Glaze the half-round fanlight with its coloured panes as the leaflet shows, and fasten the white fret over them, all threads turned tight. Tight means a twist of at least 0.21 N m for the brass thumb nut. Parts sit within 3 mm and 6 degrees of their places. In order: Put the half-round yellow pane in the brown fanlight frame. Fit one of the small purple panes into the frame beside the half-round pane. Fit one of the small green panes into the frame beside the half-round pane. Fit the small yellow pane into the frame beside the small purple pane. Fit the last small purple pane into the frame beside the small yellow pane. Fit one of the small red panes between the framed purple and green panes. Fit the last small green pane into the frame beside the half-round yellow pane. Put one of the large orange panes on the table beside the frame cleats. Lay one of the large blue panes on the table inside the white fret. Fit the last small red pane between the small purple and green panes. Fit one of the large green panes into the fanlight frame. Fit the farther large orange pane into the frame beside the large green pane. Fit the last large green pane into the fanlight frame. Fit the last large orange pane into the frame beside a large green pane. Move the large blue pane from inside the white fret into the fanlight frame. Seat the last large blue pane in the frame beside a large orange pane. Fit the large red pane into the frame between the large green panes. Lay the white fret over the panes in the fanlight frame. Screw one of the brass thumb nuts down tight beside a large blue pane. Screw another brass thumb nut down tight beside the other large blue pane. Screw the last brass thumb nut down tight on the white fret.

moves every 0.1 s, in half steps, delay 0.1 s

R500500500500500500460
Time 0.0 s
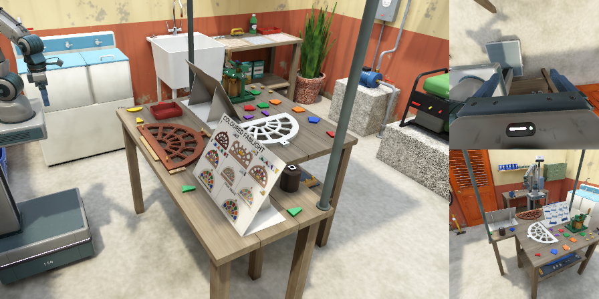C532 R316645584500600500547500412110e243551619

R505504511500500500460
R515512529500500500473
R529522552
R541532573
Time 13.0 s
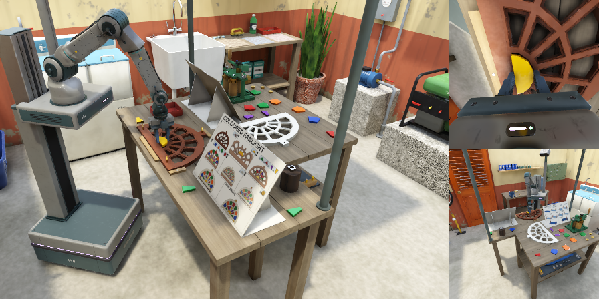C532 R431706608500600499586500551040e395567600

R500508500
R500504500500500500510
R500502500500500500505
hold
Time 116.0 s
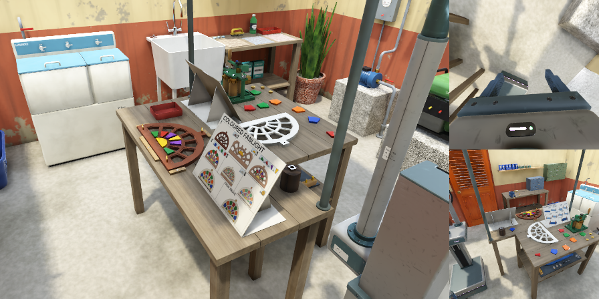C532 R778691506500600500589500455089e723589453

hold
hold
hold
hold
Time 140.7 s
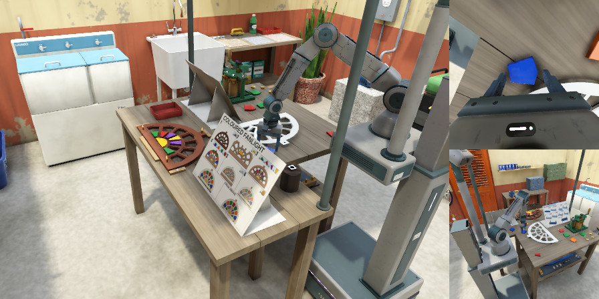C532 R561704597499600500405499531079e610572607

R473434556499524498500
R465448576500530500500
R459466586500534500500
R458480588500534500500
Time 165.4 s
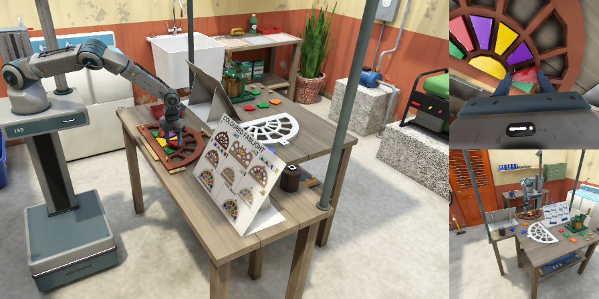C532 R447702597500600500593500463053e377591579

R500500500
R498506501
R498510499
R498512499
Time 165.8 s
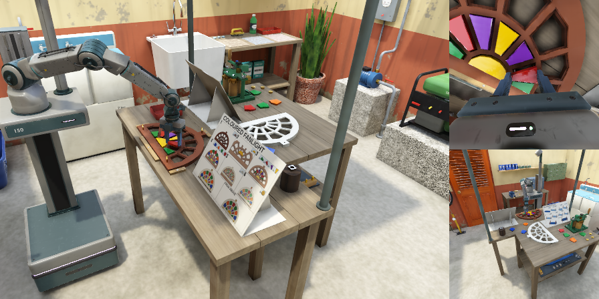C532 R446703597500600500593500464053e378592579

R499512498
R500512500
R500512500
R500510500
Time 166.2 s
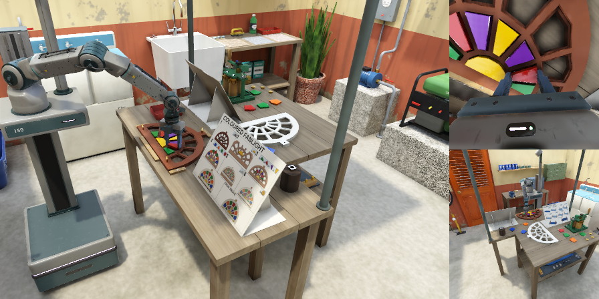C532 R446706597500600500593500464053e378594579

R500510500
R500508500
R500506500500500500510
R500502500500500500506
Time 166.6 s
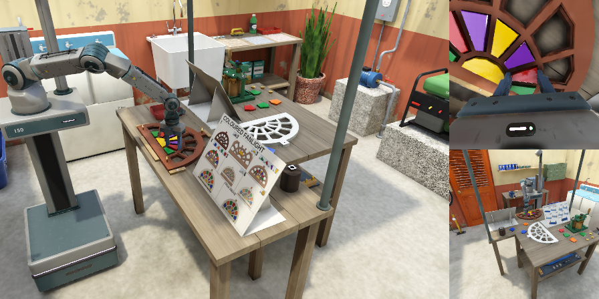C532 R446708597500600500593500464063e379595579

hold
hold
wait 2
R498478499
R492454494500504500500
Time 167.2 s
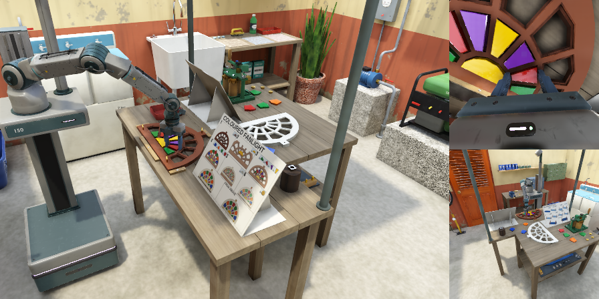C532 R446707597499600500593500464059e378594579

R479436479499516498500
R462438466500530500530
R447450449500542500500
R436466440500550500500
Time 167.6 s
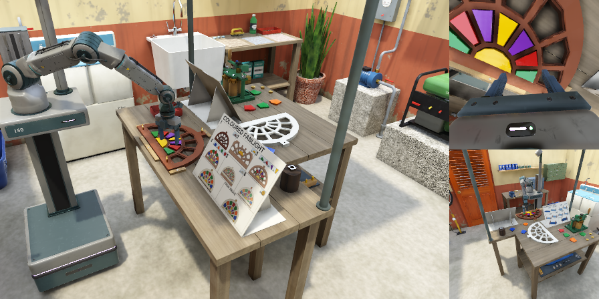C532 R440695591500600500585500447089e372581575

R431482438500554500500
R433490439500556500500
R436496440500558500500
R436498440500558500500
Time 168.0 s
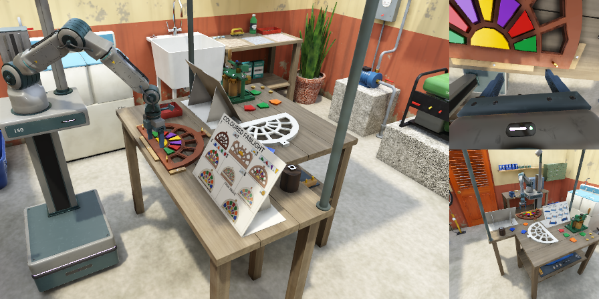C532 R428692579501600499562499422089e367572572

R436498442502558501500
R438498442502560501500
R439498444500560500500
R437498444500560500500
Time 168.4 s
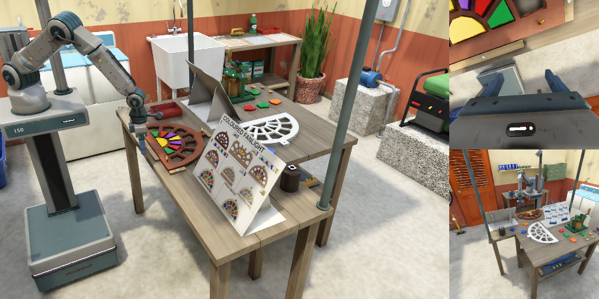C532 R413692566500600500519500402089e359563569

R437496444500558500500
R435496438500558500500
R435498438500556500500
R433498439500554500500
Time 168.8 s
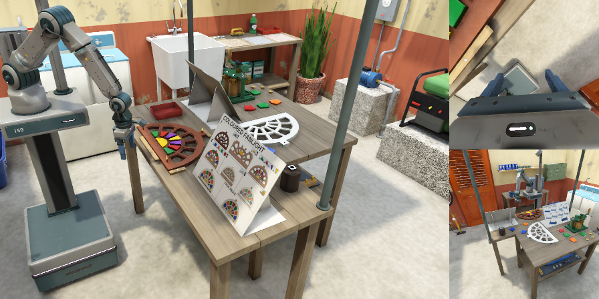C532 R400691554500600500478500402089e353558566

R435498438501548502500
R438496442501542502500
R444498448500534500500
R451498456500524500500
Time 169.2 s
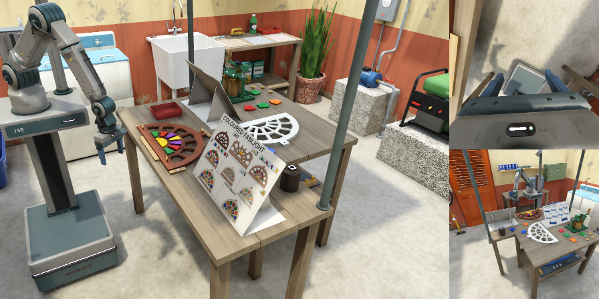C532 R388691543500600500450500414089e348555561

R471498473500512500500
R491498490
hold
hold
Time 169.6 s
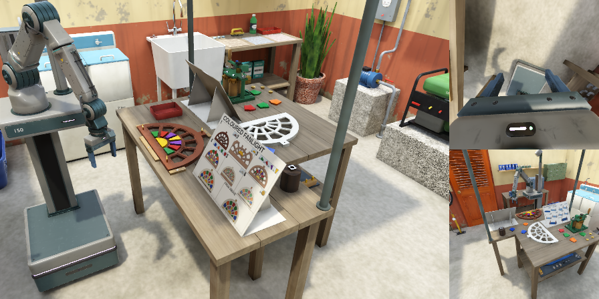C532 R384691539500600500445500416089e346555559

hold
B497500497
B493500493
B487500487
B481500481
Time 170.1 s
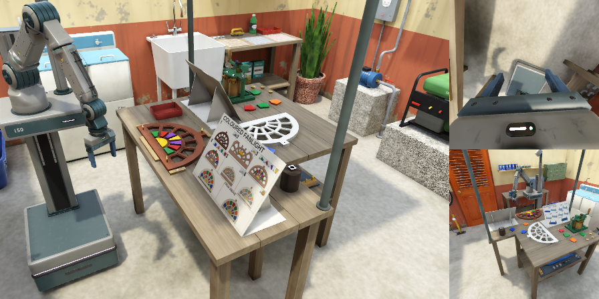C532 R383691540500600500445500417089e345555560

B476501475
R498500501500502500500 B471501470
R498500499 B465501466
B460501463
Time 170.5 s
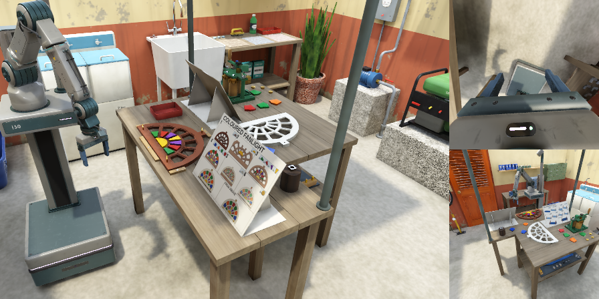C532 R374691541500600500439500421089e337555564

B455502457
B451502451
B447503448
B443503445
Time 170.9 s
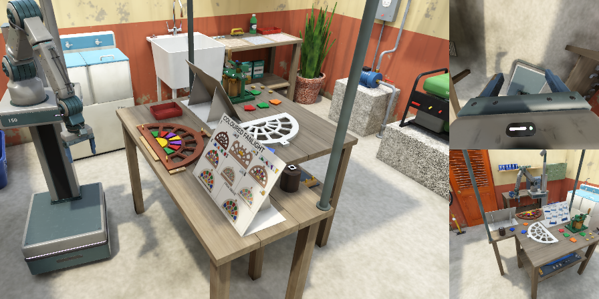C532 R354691547500600500429500430089e319555577

R498500501 B439503441
B435504439
B432504435
B429505432
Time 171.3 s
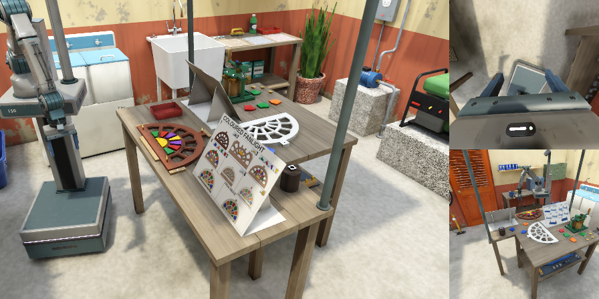C532 R332691559500600500418500443089e302555594

B427505430
B425505428
B423505428
B422506425
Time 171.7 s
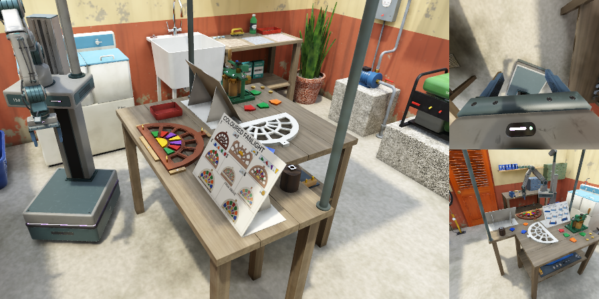C532 R308691577500600500408500461089e285555618

R500498500 B421506423
B420506424
B420506425
B420506424
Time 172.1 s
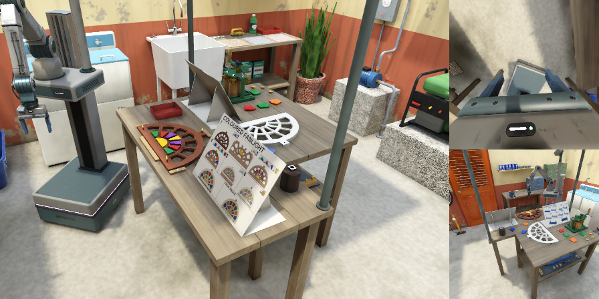C532 R287691602500600500402500482089e274555647

B421506424
B422506427
B424506427
B425506430
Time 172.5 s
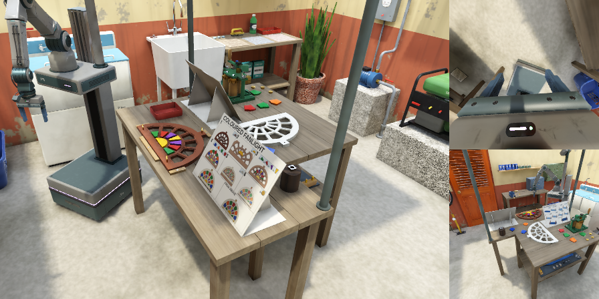C532 R272690631500600500400500504089e269555677

B428505432
B430505435
B433505437
B436505439
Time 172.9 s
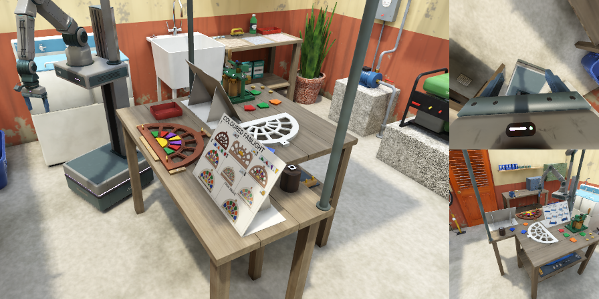C532 R264690659500600500403500523089e270555705

B440504444
B444504449
B448503453
B452503457
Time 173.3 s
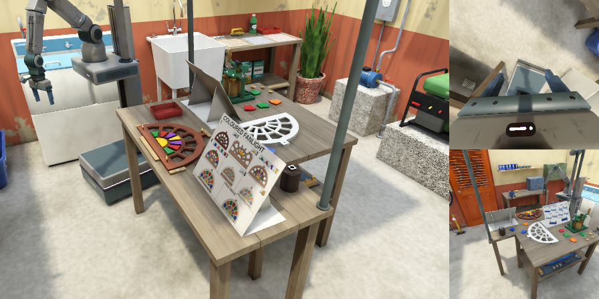C532 R261690684500600500408500539089e275555727

B456502463
R501502498 B461502467
B467502472
B472501477
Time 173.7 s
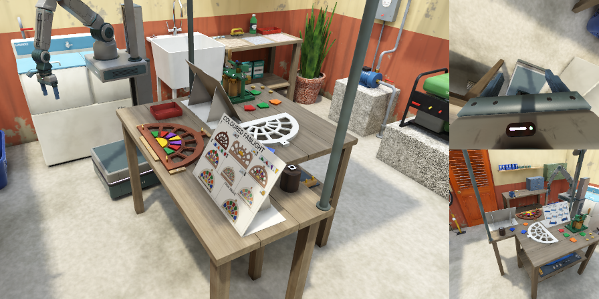C532 R262691699500600500413500549089e279555739

B477501484
R502498499 B482501489
B488501492
B494500496
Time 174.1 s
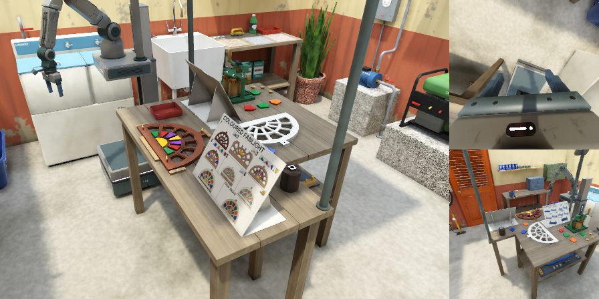C532 R265690709500600500416500554089e284555748

B497500499
B495500499
B489501498
B481501499
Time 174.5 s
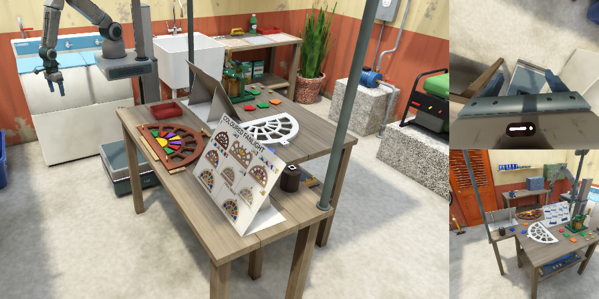C532 R266691710500600500416500555089e286555750

B474500502
B468500506
B462500507
B456500506
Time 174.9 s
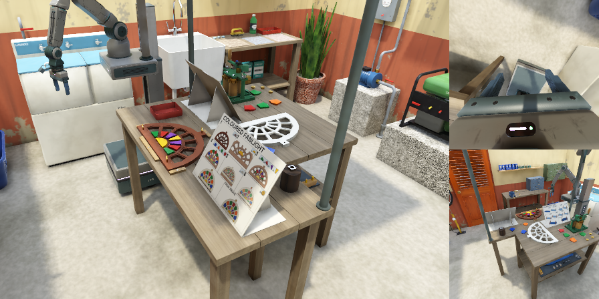C532 R274691717500600500417500556089e296555756

B450499507
B445499507
B441499506
B437499504
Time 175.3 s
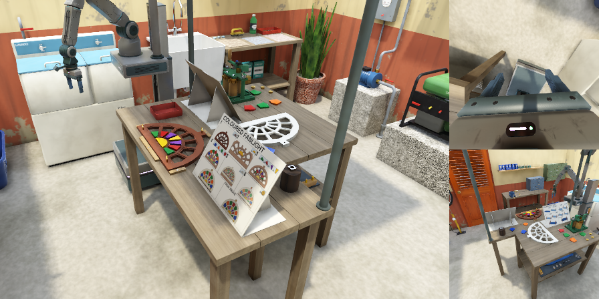C532 R293691727500600500417500556089e315555767

B433498504
B429498503
B426498501
B424499499
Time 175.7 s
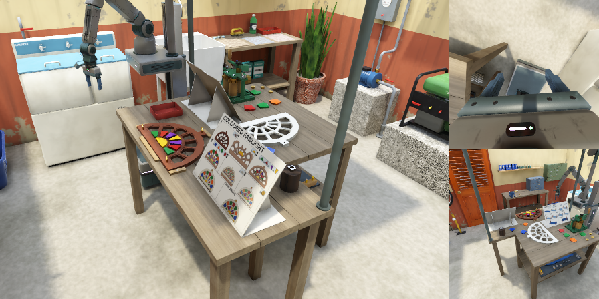C532 R314691738500600500416500555089e334555776

B423499498
B422499498
B421499498
B421499497
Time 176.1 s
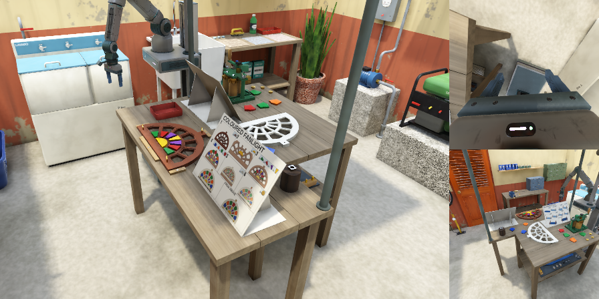C532 R345691755500600500416500555089e368555796

B422499497
B424499497
B426500497
B428500497
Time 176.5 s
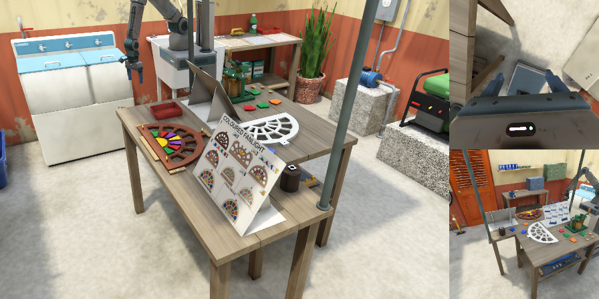C532 R372690771500600500417500555089e395555811

B431500497
B434500499
B438500499
B443500499
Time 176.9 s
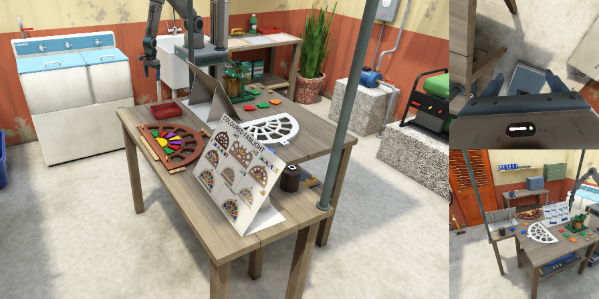C532 R393690784500600500417500556089e413555822

B448500499
B453500499
B458500499
B464500500
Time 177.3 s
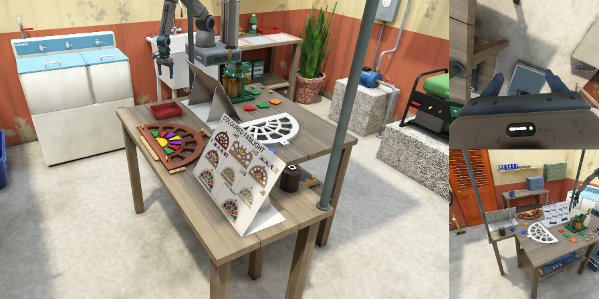C532 R413690796500600500417500556089e435555835

B471500500
B478500500
B484500500
B490500500
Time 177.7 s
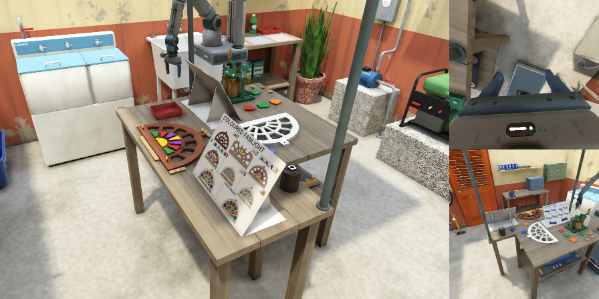C532 R423690801500600500417500556089e444555840

hold
hold
hold
hold
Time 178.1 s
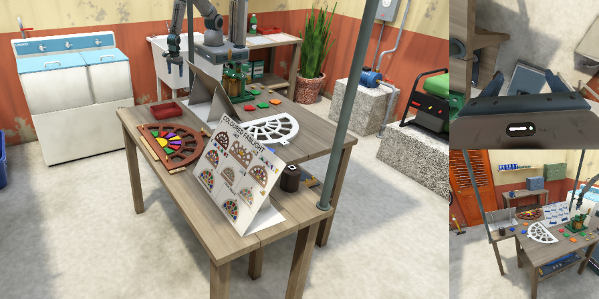C532 R424691802500600500417500556089e445555840

hold
R500478500 B500500500
R500450500
R501418502
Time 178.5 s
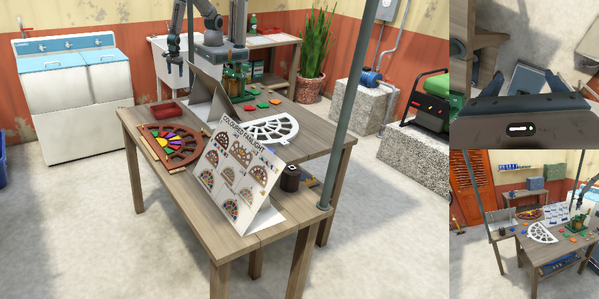C532 R424689802500600500417500556089e445554841

R501396502
R500378500
R501368502
R504366501
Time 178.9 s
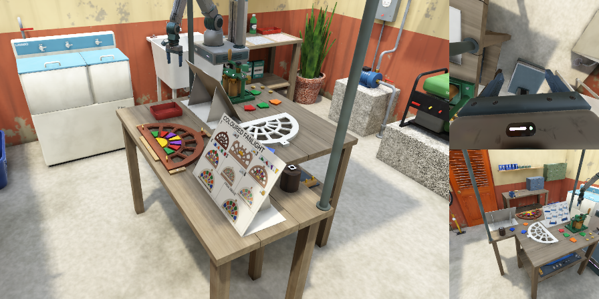C532 R424666802500600500417500556089e454540855

R511368501
R534376496
R560388492
R594418486500502500500
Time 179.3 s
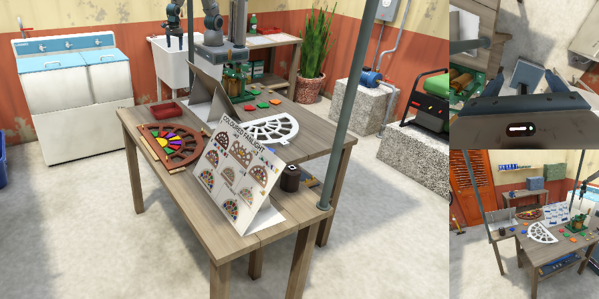C532 R429640802500600500417500556089e465531868

R616450483500504500500
R628478481501506498500
R632492480501506498500
R632500480500506500500
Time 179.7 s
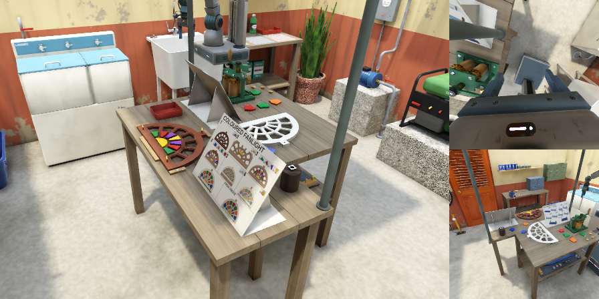C532 R452630798500600500419500559089e474528872

R634500480500508500500
R634500480499508498500
R632502480499508498500
R632500480500508500500
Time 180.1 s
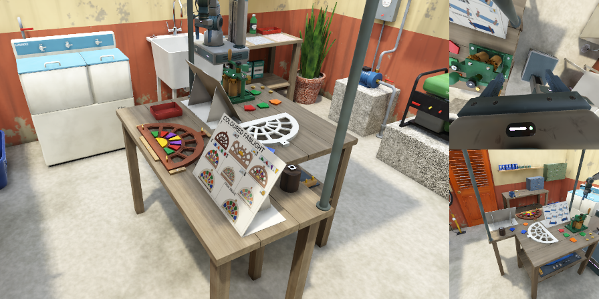C532 R476631795500600500422500562089e478528871

R635498482500510500500
R635500482499510498500
R632500480499510498500
R632500480499508498500
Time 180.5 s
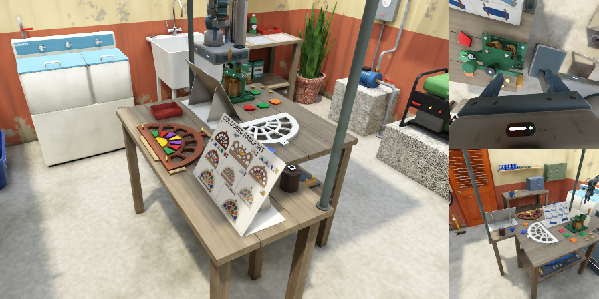C532 R506631790500600500427500568089e485531864

R632500480500508500500
R635500482500508500500
R632504480499508498500
R628520481499506498500
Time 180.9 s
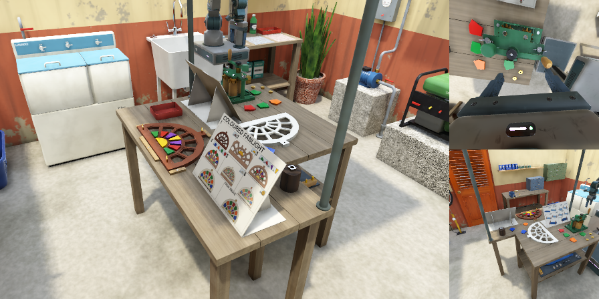C532 R533631786499600501431499572089e494536853

R620542482499504498500
R598574485498504501500
R570602489
R536624493
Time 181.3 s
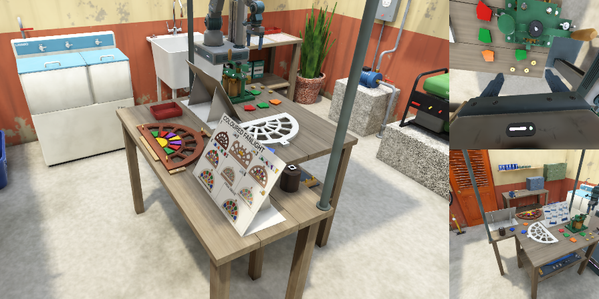C532 R556641783499600500433499575089e505545841

R513632496
R499636498499500498500
R498636501
R498632499
